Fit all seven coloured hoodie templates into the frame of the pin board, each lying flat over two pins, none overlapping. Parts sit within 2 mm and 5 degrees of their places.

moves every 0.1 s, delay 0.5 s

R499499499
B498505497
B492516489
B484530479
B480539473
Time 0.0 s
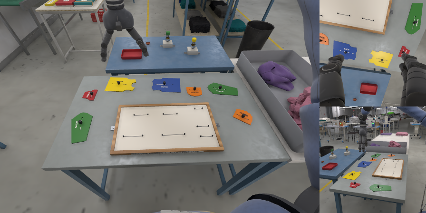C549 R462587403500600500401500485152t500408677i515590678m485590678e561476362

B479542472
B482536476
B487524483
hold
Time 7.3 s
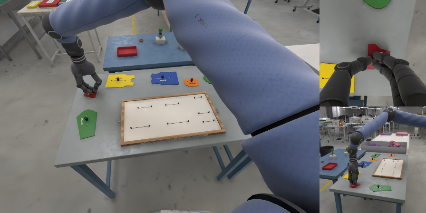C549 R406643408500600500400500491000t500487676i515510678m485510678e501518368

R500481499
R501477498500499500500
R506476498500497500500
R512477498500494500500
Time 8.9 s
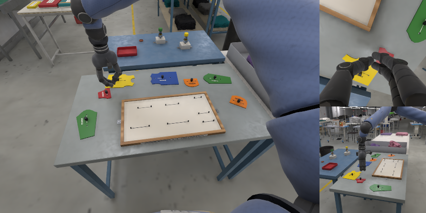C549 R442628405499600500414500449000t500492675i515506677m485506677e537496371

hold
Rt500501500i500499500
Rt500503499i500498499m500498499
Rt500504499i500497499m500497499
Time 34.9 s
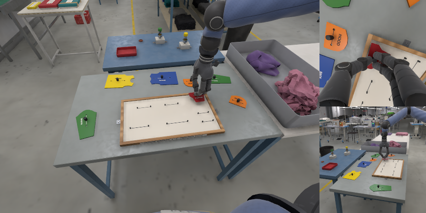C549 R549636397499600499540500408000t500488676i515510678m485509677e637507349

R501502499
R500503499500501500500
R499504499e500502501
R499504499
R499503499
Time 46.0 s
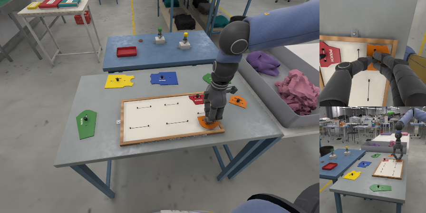C549 R556639358503600499514498401000t500488676i515510678m485511678e651514340

hold
Rt500505498i500496498m500496498
Rt500500499i500501499m500501499
Rt500495500i500506500m500505500
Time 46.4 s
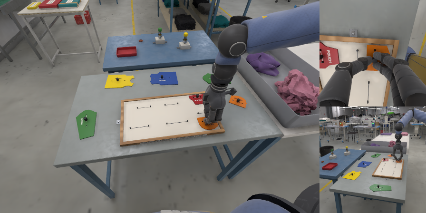C549 R556641358503600498514498401000t500488676i515510678m485510678e650515341

Rt500493500i500507500m500507500
Ri500507500
Ri500505500m500505500
Ri500502500m500502500
Rm500500501
Ri500499500
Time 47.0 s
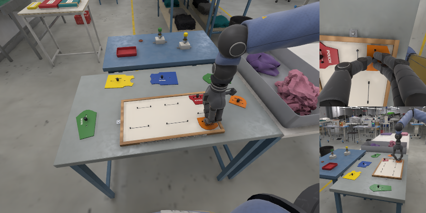C549 R556641358503600499514498401005t500486676i515513678m485513678e650515341

Rm500499500
hold
hold
R499494499t500493500i500507500m500507500
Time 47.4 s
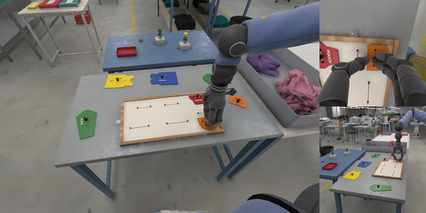C549 R556641358503600499514498401014t500481676i515518678m485517678e650515341

R499488499e504494494
R499483498e505491492
R500480499e505491491
R504482502500503500500
R510486506500507500500
R520492512501510500500
R528496518501513500500
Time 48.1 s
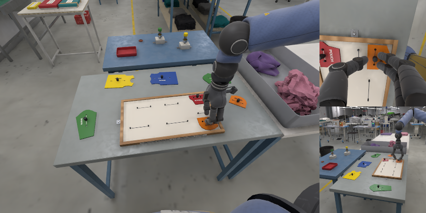C549 R556636358503600499514498401027t500474676i515524678m485524678e651512339

R537498524501515500500e525513475
R543499528501516500500e526514473
R545499530501515500500e526517473
R546498531501515500500e521516476
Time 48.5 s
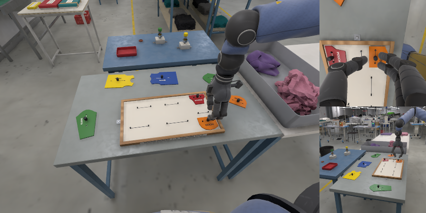C549 R561631361503600499506499400028t500474676i515525678m485524678e656511333

R546498531501515500500e518514478
R545499530501515500500e514511482
R540501526501515499500
R532503521502515499500
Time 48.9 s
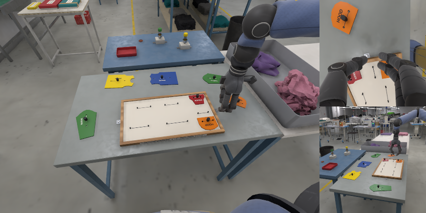C549 R579632373501600499483499401028t500474676i515525678m485524678e667517322

R522506514501512499500
R514507509501508499500
R506506505501504499500
R501505501
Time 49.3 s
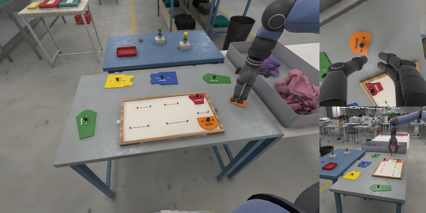C549 R598632386500600499461499408028t500474676i515525678m485524678e673521314

hold
hold
hold
hold
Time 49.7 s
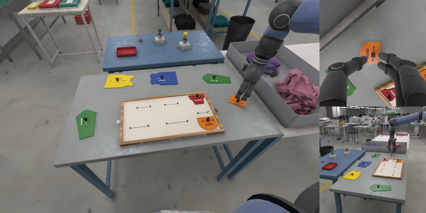C549 R605635390500600499449500414028t500474676i515525678m485524678e674524313

R499503498
R498509498t500503499i500498499m500497499
R498512498500500501500t500503500i500497500m500496500
R499513499t500502500i500499500m500498500
R499511499t500504499i500497499m500497499
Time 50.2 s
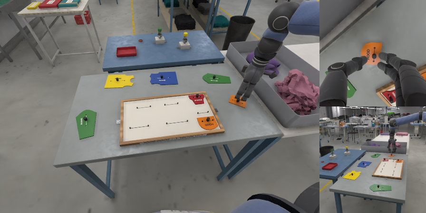C549 R605636391500600500449500414028t500474676i515525678m485524678e674524313

R499507499501500500500t500501500i500499500m500501500e500500500
Rt500502500i500499500m500498500
R499499499t500501501i500499501
Rt500500501i500500501m500499500
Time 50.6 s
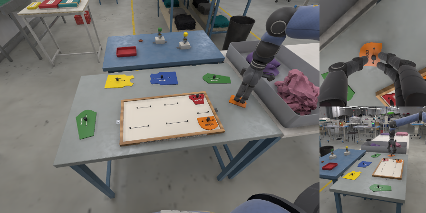C549 R605642390500600499449499414023t500477676i515523678m485522678e674527314

Rt500503499i500497499m500497499
Rt500505500i500495500m500496500
hold
Rt500503501i500496501m500497501
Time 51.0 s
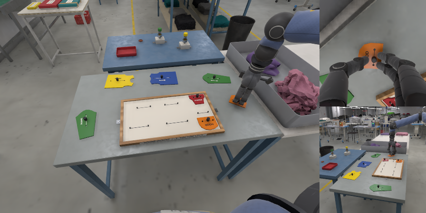C549 R604643390500600500450500414019t500479676i515522678m485520678e674526314

Rt500504500i500495500m500496500
Rt500505500i500495500m500496500
Rt500505500i500494500m500495500
Rt500505500i500495500m500496500
Rt500499500i500494500m500495500
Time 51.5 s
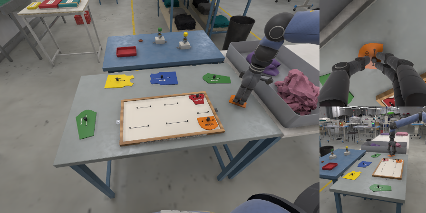C549 R605644390500600500450500414010t500484677i515517678m485516678e674526314

Rt500502499i500498499m500498499
Rt500505498i500496498m500497499
Rt500509497i500495497m500496498
hold
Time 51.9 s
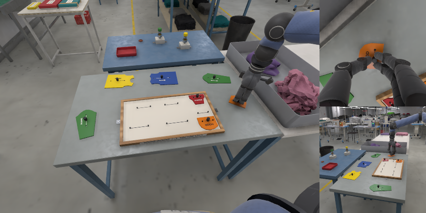C549 R605644390500600500450500414002t500487677i515512679m485512678e674526314

hold
R499493499
R499487499
R499480498
R498476498
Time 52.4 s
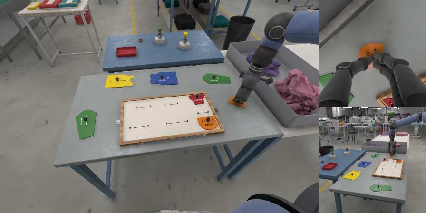C549 R605644390500600500450500414000t500489677i515510678m485511678e674526314

R494474497500497500500
R488476495500494500500
R479481491500490499500
R469486488500487499500e491488511
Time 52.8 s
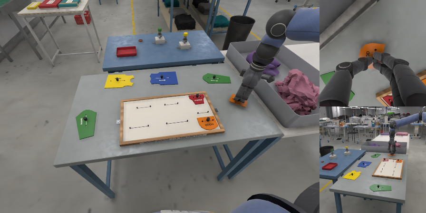C549 R605639390499600500450500414000t500489677i515510678m485511678e675525313

R459492484499485500500e488488516
R453496481499484500500e485489520
R450499479500485500500e482488522
R450499479500485501500e479488523
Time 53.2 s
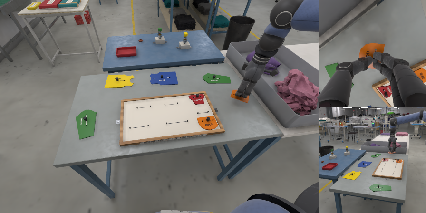C549 R598629388500600501459501409000t500489677i515510678m485511678e674522313

R450498479500485501500e478489524
R451499480500485501500e476490525
R457503482499485501500e477493524
R464507486499485501500e481498521
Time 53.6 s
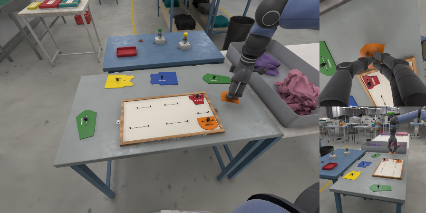C549 R578628380500600501481501402000t500489677i515510678m485511678e666516322

R475511490500488501500e488503515
R484514493500492501500
R492511496
R497508498
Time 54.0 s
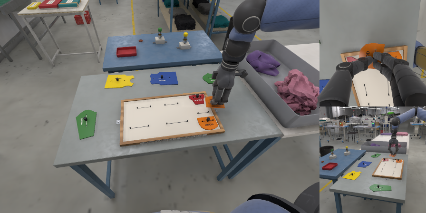C549 R559629372500600500504500400000t500489677i515510678m485511678e655510334

R500503499
R500500499
hold
hold
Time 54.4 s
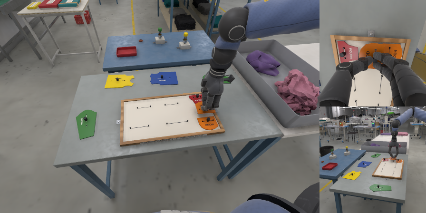C549 R554635370499600500514500401000t500489677i515510678m485511678e650511340

hold
hold
hold
R499500499500499500500
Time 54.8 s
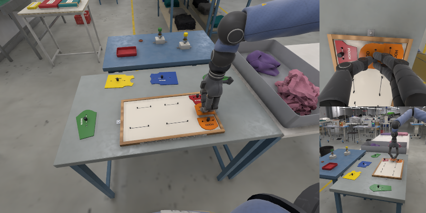C549 R554636370499600500514500401000t500489677i515510678m485511678e650512340

R499501500499498500500
R498502501499497500500
R498503501499497500500
R499503500499497500500
R499503499
R499503499
R499504499
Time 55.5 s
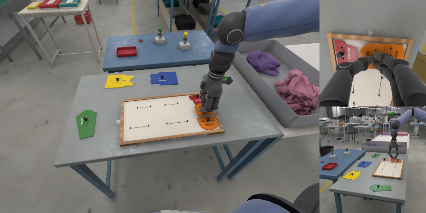C549 R553637370499600499517499401000t500489677i515510678m485511678e649512341

R499504499
R499503499
R500502499
hold
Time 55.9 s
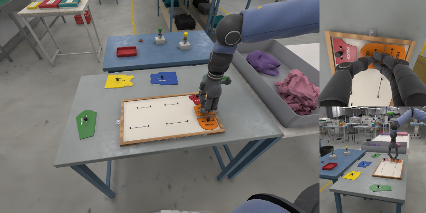C549 R553639371499600498519498402000t500489677i515510678m485511678e649513341

R499499499
hold
hold
hold
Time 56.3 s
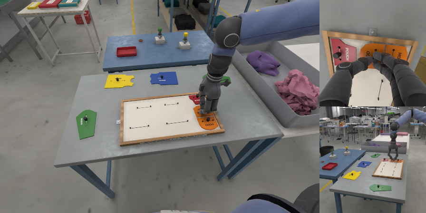C549 R553641371499600498519498402000t500489677i515510678m485511678e649515342

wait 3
Rt500504498i500497499m500497498
Rt500499499i500502500m500501499
Rt500493500i500506500m500505500
Rt500492500i500507500m500505500
Ri500508500m500505500
Ri500507501m500504501
R500498498m500503501
Ri500500501m500501500
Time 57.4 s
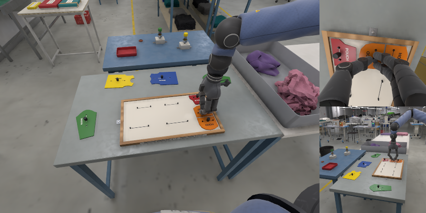C549 R553641371499600498519498402005t500486676i515512677m485514678e649515342

Rm500499500
Ri500498500
hold
hold
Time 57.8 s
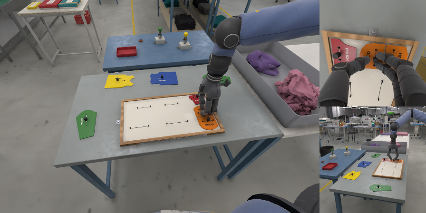C549 R553641371499600498519498402015t500481676i515519678m485518678e649515342

R499494499t500495500i500504500m500505500
R499488499t500493500i500507500m500507500
R499483499
R499481500
R501483504
R504487510500501500500
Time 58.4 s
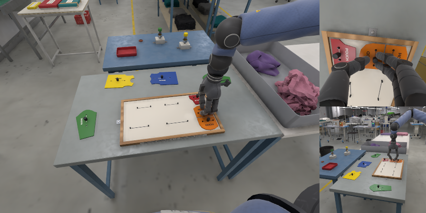C549 R553639370499600498519498402019t500478676i515520678m485520678e649514342

R508492519
R512496528500501500500e502501498
R516498537
R518498543501501499500
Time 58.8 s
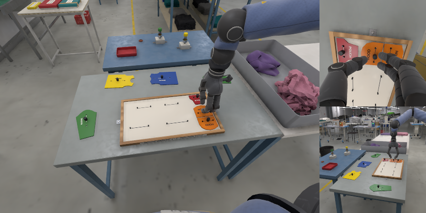C549 R554633371499600498519498402028t500474676i515525679m485524678e650512340

R519499545501502499500e498501503
R520499546e495500505
R520498546e495502506
R520498546502501499500e493503508
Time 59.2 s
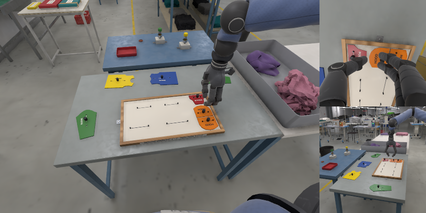C549 R560632386498600498517498402028t500474676i515525679m485524678e651511339

R520499546502502499500e491502509
R520499546e489502511
R520498546501501500500e487503513
R519498546502502499500e485503514
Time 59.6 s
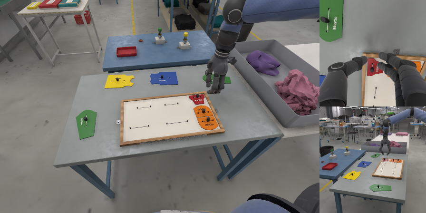C549 R569631406499600498516498401028t500474676i515525679m485524678e649511341

R517501540e485505514
R514504532e487506513
R509506522501501500500
R506507513
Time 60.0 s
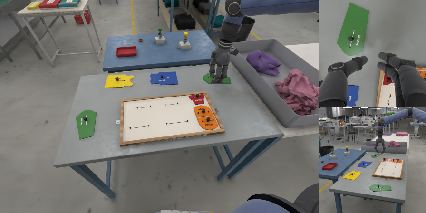C549 R577632424499600498514498401028t500474676i515525679m485524678e644512345

R503507505
R500504501
R498501499501500499500
hold
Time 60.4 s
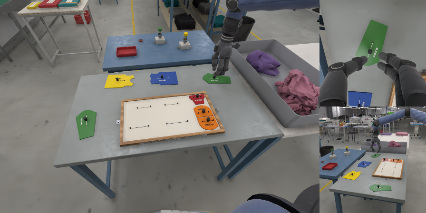C549 R583634438499600499512499401028t500474676i515525679m485524678e638513350

hold
hold
R500503499t500502499i500498499m500498499
R500508499501500500500t500504499i500495499m500496499
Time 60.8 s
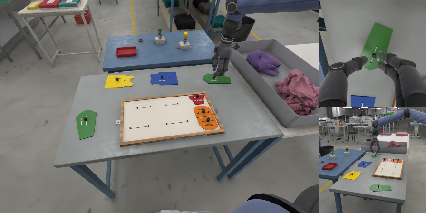C549 R584636440500600499512499401028t500474676i515525679m485524678e637515351

R499512499t500501500i500499500m500499500
R499512498t500502500i500498500m500498500
R499510498t500501501i500497500m500498500
R499507499t500503501m500496500
Rt500501500i500498500m500499500
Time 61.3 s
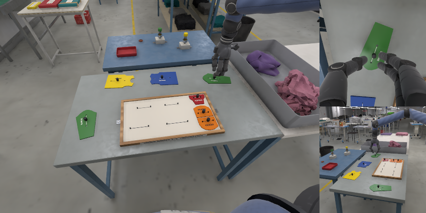C549 R584638440500600500512500401025t500476676i515523678m485523678e638516352

Rt500502500i500499500m500498500
Rt500503499i500498500
Rt500503500i500497500m500497500
Rt500504500i500496500m500496500
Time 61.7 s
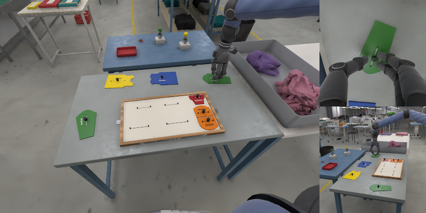C549 R584644440500600500512500401020t500478677i515520678m485520678e638518352

Rt500504500i500496500m500496500
Rt500504500i500496500m500496500
Rt500504500i500496500m500496500
Rt500504500i500495500m500496500
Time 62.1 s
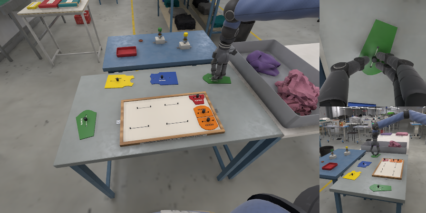C549 R584644440500600500512500401015t500481676i515518678m485518678e638519352

Rt500504500i500495500m500496500
Rt500499500i500501500m500496500
Ri500501500m500495500
Rt500503499i500497499m500499499
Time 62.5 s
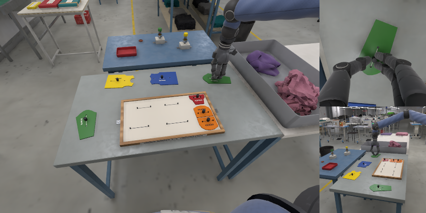C549 R584644440500600500512500401006t500485676i515514678m485513678e638519352

Rt500507498i500494498m500497498
Rt500506498i500495498m500499498
Ri500496499m500498499
hold
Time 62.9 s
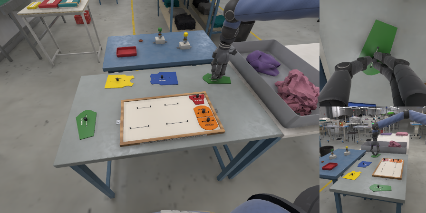C549 R584644440500600500512500401003t500485677i515512678m485510678e638519352

hold
hold
R499494498
R499488498
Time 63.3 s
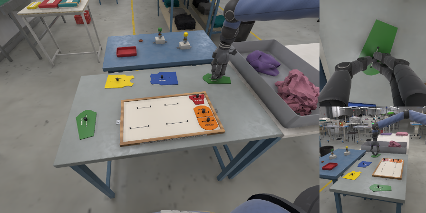C549 R584644440500600500512500401001t500488676i515511678m485510677e638519352

R500480499
R499475499e498489498
R495474495500499500500t500505498i500495498m500497499
R489476491500498500500
R482481485500497500500
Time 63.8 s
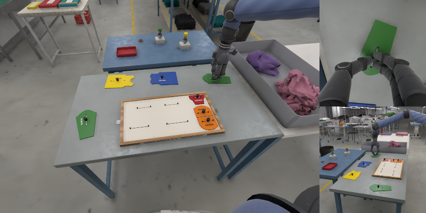C549 R584642440500600500512500401001t500488676i515511678m485510678e638518352

R475486479500496500500t500505498m500497499
R467492473500496500500
R460496468499496500500e494496503
R458499466499496500500e491495505
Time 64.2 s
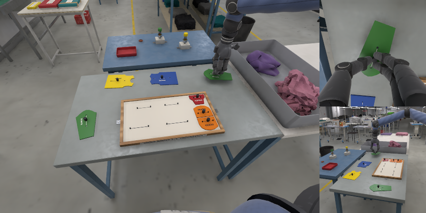C549 R582632438499600501513501401000t500488676i515511678m485510678e639512350

R458498466500496500500
R458498466500495500500
R458499465499495500500
R458499465499496500500e486498509
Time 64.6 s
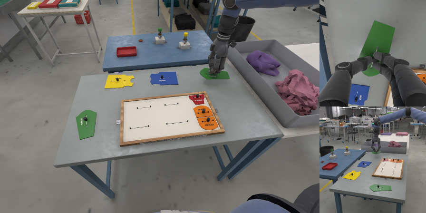C549 R569629428499600501519501402000t500488676i515511678m485510677e638510349

R458499466499496501500e485496509
R458498466499496501500e484497510
R458498466500496501500e482498511
R458499466500495500500e479498512
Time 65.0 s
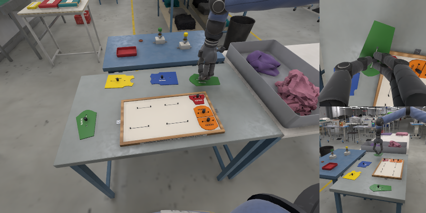C549 R553629415500600501525501403000t500488676i515511678m485510677e634508352

R459499467499495500500e477499513
R464503471499496501500e479501512
R470506476500496501500
R479511482500497501500
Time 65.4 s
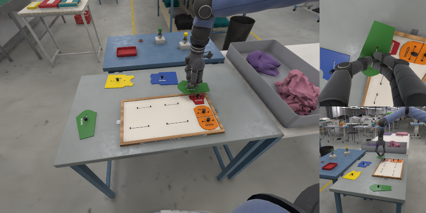C549 R536629401500600501530501405000t500488676i515511678m485510677e626505356

R487513489499498500500
R494512494
R497508498500499501500
R499503499
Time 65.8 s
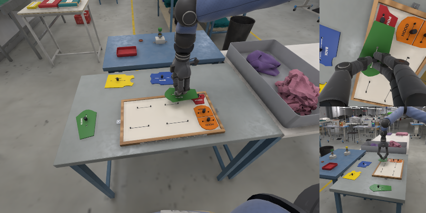C549 R520630388499600501537501407000t500488676i515511678m485510677e616504361

R500500498
hold
hold
hold
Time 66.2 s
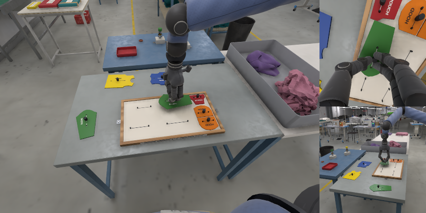C549 R515635384499600501539501408000t500488676i515511678m485510677e613507364

hold
hold
R499499500500501498500
R499500500499502496500
